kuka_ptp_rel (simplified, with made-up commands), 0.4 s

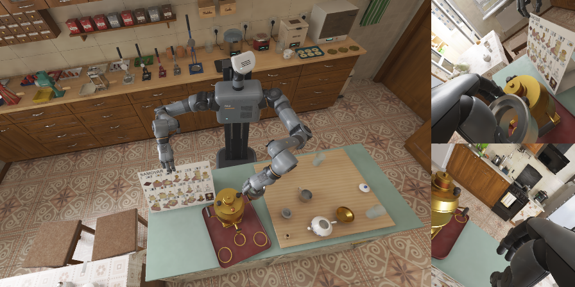R joints -4 73 28 130 73 -75 22, 504 -372 343, 18 3 -98, 97 17 18, 28, tips 17 25 123, 26 69 125, 6 69 124, -13 40 66. L joints 75 37 -32 80 87 -89 -18, 646 48 371, -1 0 -100, -33 94 0, 85, tips 16 2 124, 28 -98 125, 6 -100 125, -13 -42 56. Torso joints 612. Base. Camera 1034 -65 1238, -60 -7 -80, -1 100 -8

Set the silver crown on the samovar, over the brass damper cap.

R: PTP_REL {A1 0.07, A2 0.08, A3 -0.09, A4 0.02, A5 -0.02, A6 0.01, A7 0.10}
R: GRIP(27.7)
L: PTP_REL {A1 13.93, A2 -15.37, A3 -3.83, A4 -21.33, A5 -1.57, A6 1.97, A7 -4.69}
L: GRIP(70.2)
